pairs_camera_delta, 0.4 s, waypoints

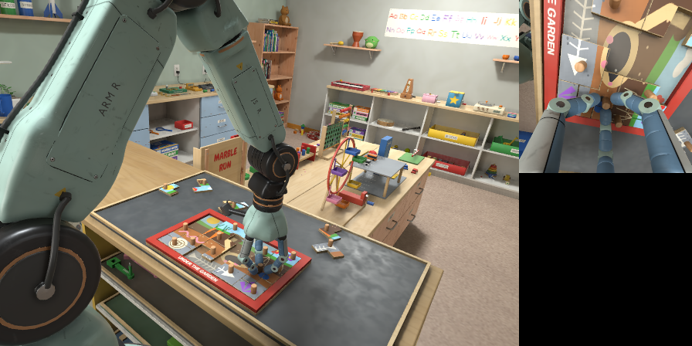R 3 201 741, -9 91 40, 78 -19 60, 18, tips 0 -17 146, 15 9 146, -14 8 146. Base. Camera 511, 8 -92 -39

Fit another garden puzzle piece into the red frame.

position x=+11 y=-28 z=-3 rotation rx=+0.2 ry=-1.8 rz=-1.1 grip=+17 thumb thumb_x=+0 thumb_y=-9 thumb_z=+0 index index_x=+7 index_y=+4 index_z=+1 middle middle_x=-9 middle_y=+5 middle_z=+1 | base forward=+0 left=+0 turn_left=+0.0
